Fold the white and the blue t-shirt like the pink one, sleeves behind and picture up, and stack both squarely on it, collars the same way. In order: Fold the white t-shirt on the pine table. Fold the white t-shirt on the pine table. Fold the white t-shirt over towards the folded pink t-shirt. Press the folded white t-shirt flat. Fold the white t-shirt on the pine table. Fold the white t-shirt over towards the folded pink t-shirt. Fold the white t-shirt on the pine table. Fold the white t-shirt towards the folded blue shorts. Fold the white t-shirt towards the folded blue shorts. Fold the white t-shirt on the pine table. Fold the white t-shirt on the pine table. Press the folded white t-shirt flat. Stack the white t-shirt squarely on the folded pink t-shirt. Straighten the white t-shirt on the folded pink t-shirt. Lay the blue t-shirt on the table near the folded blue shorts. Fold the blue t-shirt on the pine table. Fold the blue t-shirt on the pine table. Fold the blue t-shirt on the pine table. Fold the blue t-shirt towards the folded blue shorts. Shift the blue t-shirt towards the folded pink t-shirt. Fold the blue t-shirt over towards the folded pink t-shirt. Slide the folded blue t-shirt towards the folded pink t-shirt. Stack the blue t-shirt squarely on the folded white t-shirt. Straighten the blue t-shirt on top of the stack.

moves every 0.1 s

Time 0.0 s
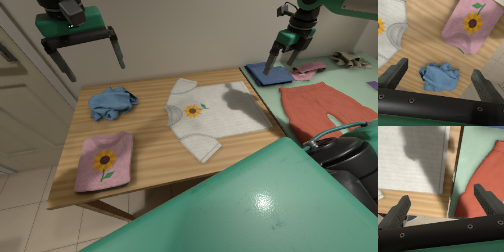C553 R583582377500600500587500549110e641522304 L444560335500600500412500452110e380519268 E472553

R500499498 L500499498
E490502
E465507
E431513
E401518
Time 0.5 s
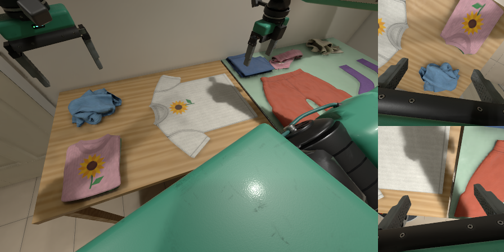C555 R557582388500600500578500562110e627521326 L428559324500600500422500438110e376519247 E462555

E386521
E390521
E413517
hold
hold
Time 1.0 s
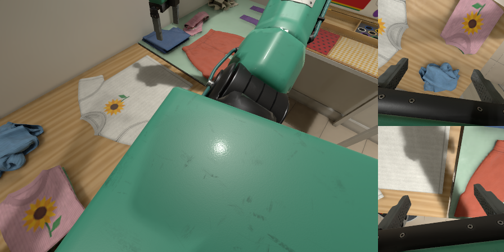C560 R480580397500600500541500591110e570519373 L394558281500600500459500409110e382517189 E435560

hold
hold
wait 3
E503499
E520497
E548494
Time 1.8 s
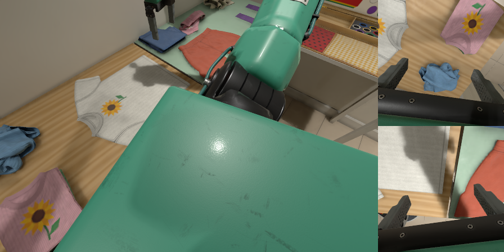C560 R480580397500600500541500591110e571519373 L394558281500600500458500409110e382517189 E435560

E582491
E613487
E636485
E647483
E646484
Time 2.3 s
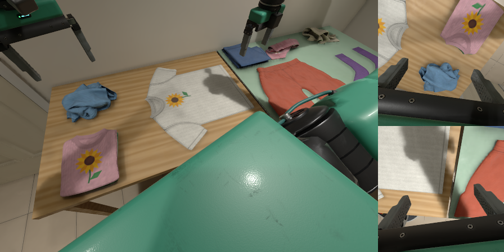C557 R573581382500600500584500554110e636521313 L438559332500600500416500446110e378518261 E468556

L499499499 E632485
E607488
E572492
hold
hold
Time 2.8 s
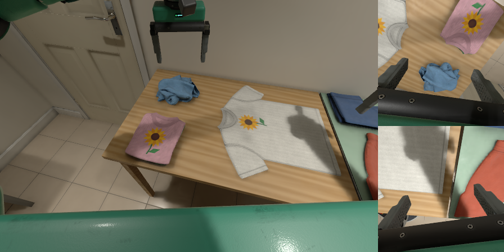C553 R641582325500600500600500504110e660522233 L498560351500600500400500497110e411519320 E499553

hold
hold
hold
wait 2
B499497497
B495487489
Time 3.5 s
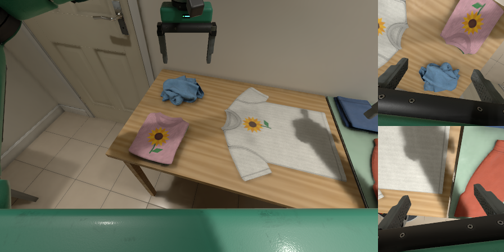C553 R643582322500600500600500502110e660522230 L501560351500600500400500499110e413519322 E500553

B489474477
B483461466
R505501497 B479452457
B476446452
B475445450
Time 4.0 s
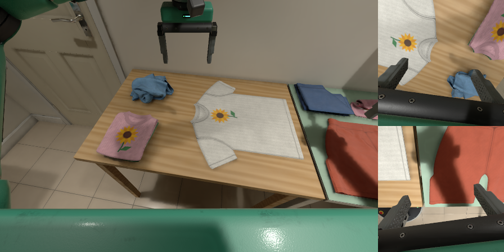C553 R643583322500600500600500502110e660522230 L501560350500600500400500499110e413519322 E500553

B475447452
B478452457
B483461465
B488473475
B494486487
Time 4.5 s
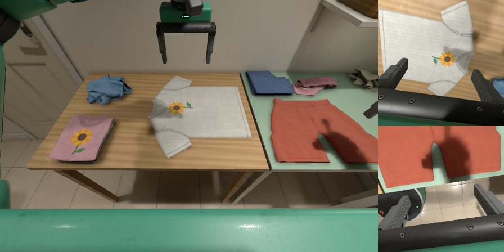C553 R642583323499600500600501502110e658522231 L500560351500600500400500499110e411520322 E500553

hold
hold
L499500499
hold
hold
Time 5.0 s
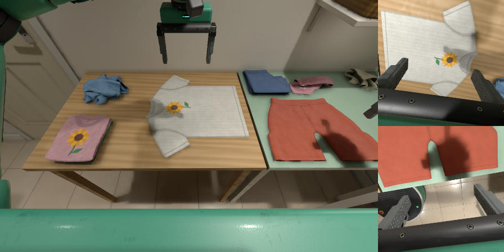C553 R643582322500600500600500502110e660522230 L501560351500600500400500498110e413519322 E500553

hold
hold
hold
hold
hold
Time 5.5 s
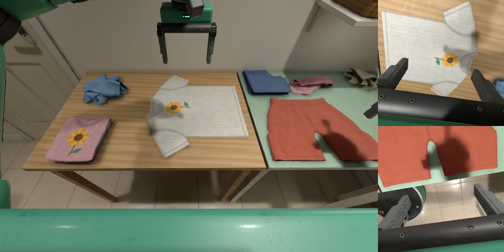C553 R642582322500600500600500502110e660522231 L501560351500600500400500499110e413519322 E500553

R499498499 L499498499
R499492499e501495502 L499493499e501494501
R499484499e501486502 L499484499e501486501
R499476498e500479502 L499477498e501479501
R499474498e500478502 L499474498e502477500
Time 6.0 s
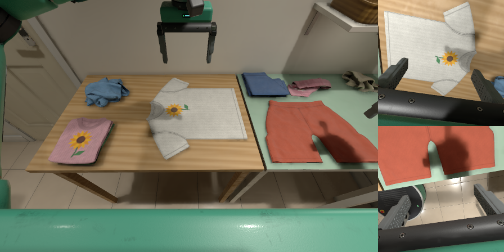C553 R642582322500600500600500502110e660522230 L501560351500600500400500499110e413519322 E500553

R499473499e500479502 L499474499e502477500
R499477499e501481502 L499478499e502480501
R499485499e501483502 L499485499e501484502
hold
hold
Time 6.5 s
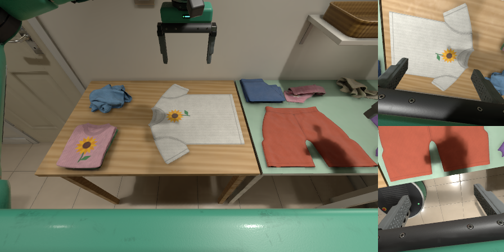C553 R642583323500600500600500502110e660522231 L501560351500600500400500499110e413520322 E500553

hold
hold
hold
hold
R500500499
R501503500500499501500
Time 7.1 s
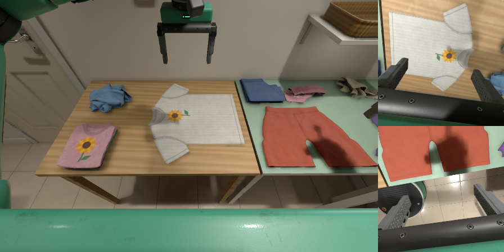C553 R643583323500600500600500502110e660522231 L501560351500600500400500499110e413519322 E500553

R502507501501499503500e505514503
R503510503501498504500e508522502
R503515505502497505500e509528503 L499499499
R502520507502496506500e509532506
R500524510502495507500e509537509
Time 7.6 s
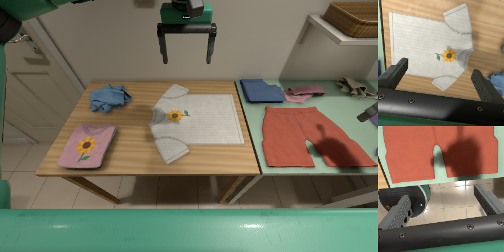C553 R644592326490599502599510507110e663533232 L501560351500600500400500499110e413520322 E500553

R497527513502493508500e508541514
R493530517502491508500e507545518
R488533521502490508500e506547524
R481534526502488508500
R474534530503486507500
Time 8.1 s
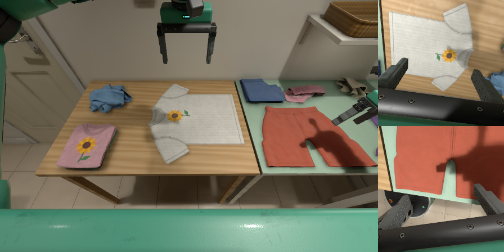C553 R638609337474597502593524526110e666555242 L500560351500600500400500499110e412520322 E500553

R468533534503484507500e494544542
R462530537503482506500e490537548
R455525541504480504500e486531552
R450521542504479502500e481527557
R446515542505478501500e477520558
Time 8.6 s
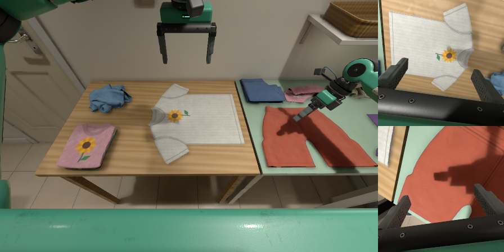C553 R615624358467594496575529559110e659574267 L500560350500600500400500499110e412520321 E500553

R444510541505477499500e474511558
R444504539505477497500e470505559
R446499538505478496500e468499556
R449495535506480494500e466494553
R452491532506481493500e466487548
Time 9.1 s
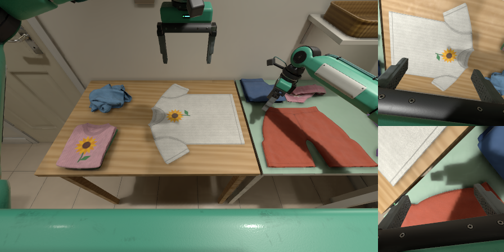C553 R586625378476597492547518586110e643575296 L501560350500600500400500499110e413519321 E500553

R456488529505482492500e465484544
R462486526505484491500e466481539
R466485522505486491500e469480532
R471485519505488492500e471480528
R476485516504489493500e475483521
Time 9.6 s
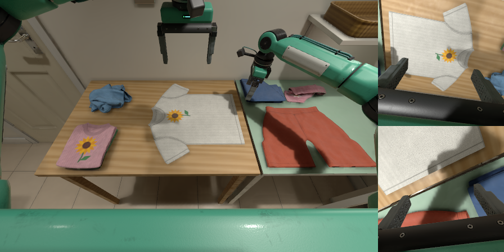C553 R568617391493600496524505597110e627565314 L501560350500600500400500499110e413519321 E500553

R482486513504491494500e478485518
R486489509503494495500e482488514
R491493506502496496500
R494495503
R498497500
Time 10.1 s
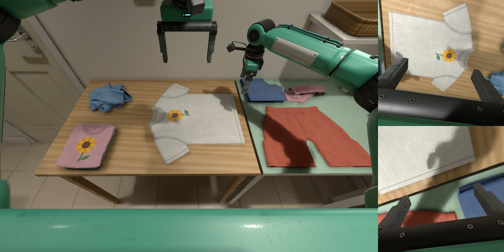C553 R562613395500600499515501599110e619559320 L501559350500600500400500499110e413519321 E500553

hold
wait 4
R499498498
hold
R499498498
hold
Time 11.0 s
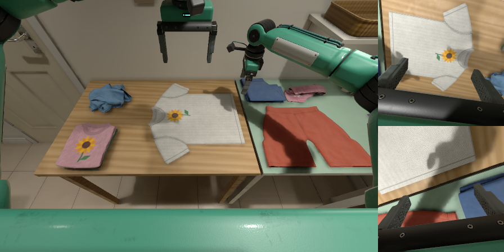C553 R562613394500600500515501599110e620559320 L501559350500600500400500499110e413519321 E500553

hold
R499501500501499500500 L496506503500496500500
R499504500501499500491 L493513507500492500491
R498507501500499500500 L488523513500488500500
R498509502500498500495 L485529517500484500485
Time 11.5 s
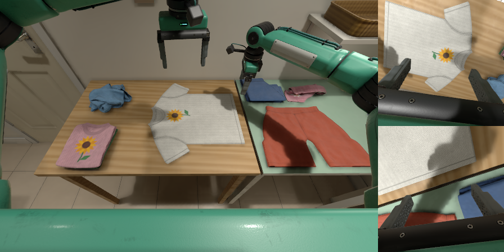C553 R562615395499600500514500599096e619560320 L497567354500600499401500485095e411522322 E500553

R497511502500498499500 L484531518500482500500
R498511502500498499494 L485532518501482500495e492513503
R498510502500498500500 L485531518501483500500e492512502
R499510502500498500494 L484531518501482500494
R499511501500498500500 L484532518500482500500
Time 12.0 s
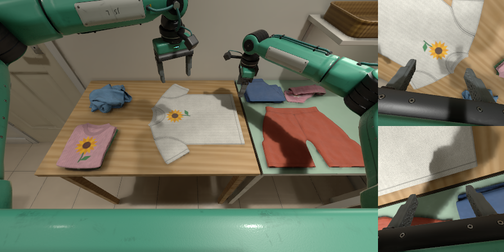C553 R561622397500600500510500600084e617563321 L490585365500600500412500453084e406530323 E500553

R498510502501498500494 L485532519500482500494
R498511502501498500500 L485531519500483500500
R498511502500498500494 L485531518501483500494
R499510502500498500500 L485531518501482500500
R498510502500498500495 L485532518501482500494
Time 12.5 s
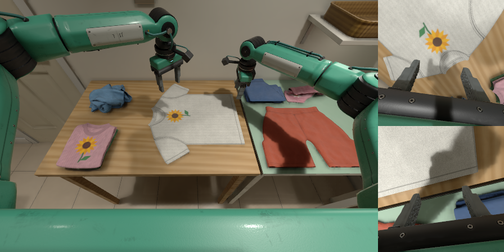C553 R561628398500600500506500600066e616566322 L482602375500600500431500427066e404539324 E500553

R499511502500498500500 L485532518500483500500
R499511502500498500494 L485531518500483500494
R499510502501498500500 L485531518501482500500e503514503
R498510502501498500494 L485531519501482500495
R498510501500498500500 L485531518501483500500
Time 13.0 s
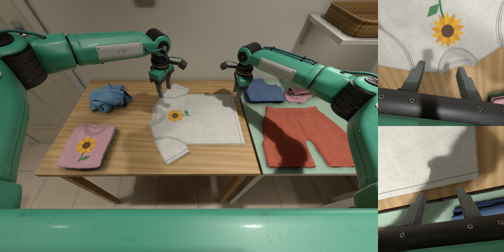C553 R560634400500600500502500600055e614569322 L474619385500600500458500409055e404547325 E500553

R498510502500498500494 L485531518501483500494
R498511502500498500500 L485532518500482500500
R499511502500498500494e492504503 L486531519500482500494
R499510502501498500500e493503503 L485531519501483500500
R498509502501498500497 L486530518501483500497
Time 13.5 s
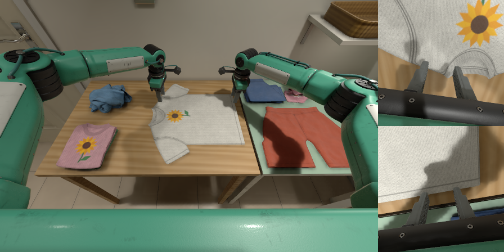C553 R559641401500600501499499600040e611571323 L466637396500600500490500401040e407557326 E500553

R498508501 L488525513501486500500
R499506500500499500500 L491517510501490500500
R500502499 L495508505
hold
hold
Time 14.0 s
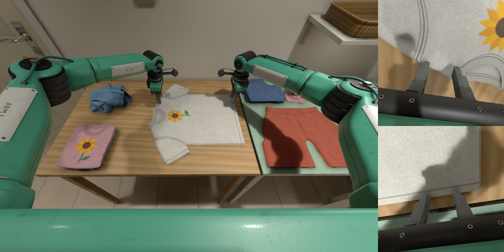C553 R559643402500600501497499600040e610573323 L463643399500600500502500400040e409562327 E500553

R500499499
L499499499500499500500
hold
R500502499 L499502499
R500507498 L499507498
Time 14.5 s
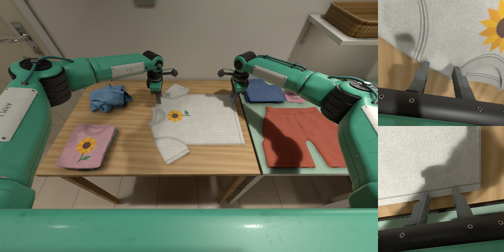C553 R559644402500600501497499600040e610573324 L463644400500600500503500400040e409562327 E500553

R499511498 L499511498
R499512499 L499513498
R499509499 L499510498
hold
hold
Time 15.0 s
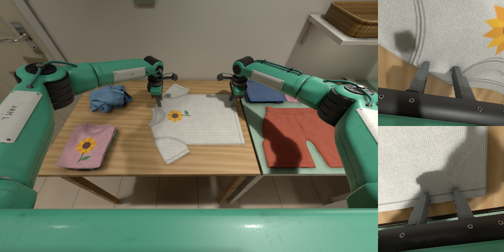C553 R559649402500600501497499600040e609576323 L463649399500600500503500400040e410565327 E500553

hold
hold
hold
R500499499 L500498499
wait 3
R500500499
R500501499 L499501498
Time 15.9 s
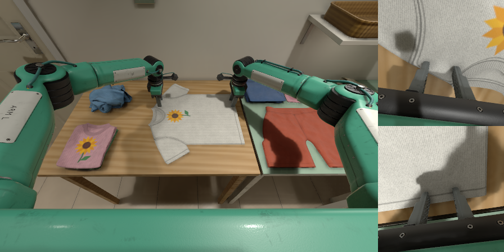C553 R559649402500600501497499600040e609576323 L463649399500600500503500400040e410565327 E500553

R500502499 L499502498
R500502499 L500503499
R499502499 L500503499
R500502499 L500503499
R500502499 L500504499
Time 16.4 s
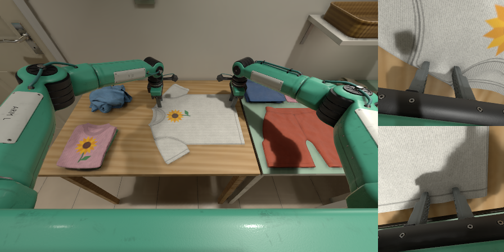C553 R559650402500600501497499600040e609576324 L462650399500600500503500400040e410566327 E500553

hold
R500503499 L500503499
hold
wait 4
R500502499500500500496 L500503499500500500496
hold
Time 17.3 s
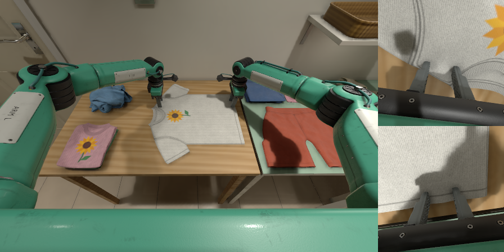C553 R559650402500600501497499600036e608577324 L463650400500600500503500400036e410566328 E500553

L500503499500500500497
R500503499500500500497
R500502499
hold
R500502499500500500497 L500502499500500501497
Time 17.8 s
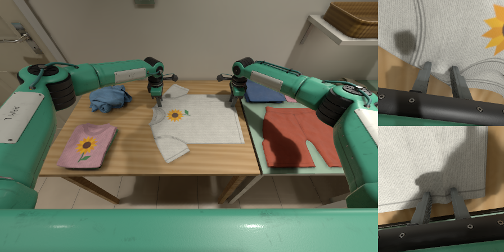C553 R559650402500600501497499600033e608577324 L463650400500600500503500400033e410566327 E500553

hold
R500503499 L499503499
hold
R500502499500500500496 L499503499501500500496
hold
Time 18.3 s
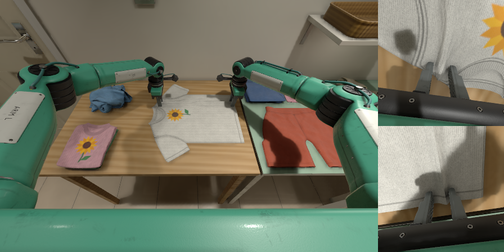C553 R559650402500600501498499600026e608577324 L463650400500600500503500400027e410566328 E500553

R500502499500500500497 L499503498500500500497
hold
R500503499500500499497 L500503499500500500497
hold
R500502499
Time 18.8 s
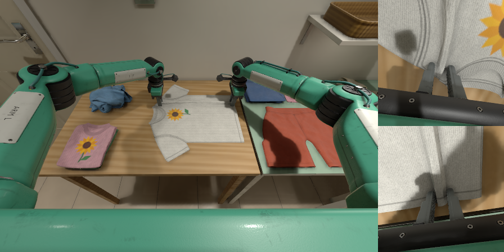C553 R559650402501600501498499600021e608577324 L463650400500600500503500400021e410566328 E500553

hold
R500502499500500500496 L499503499500500500496
hold
L499503499500500500497
R500503499
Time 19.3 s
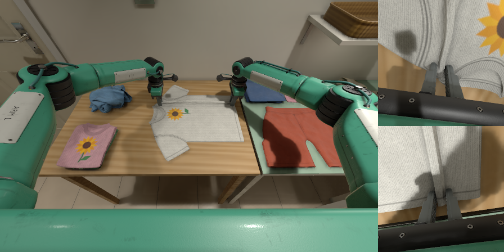C553 R559650402501600501498499600017e608577324 L463650400500600500503500400015e410566327 E500553

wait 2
R500502499
hold
L499503499500500500503
R500503499
hold
R500502499 L500503498500500500497
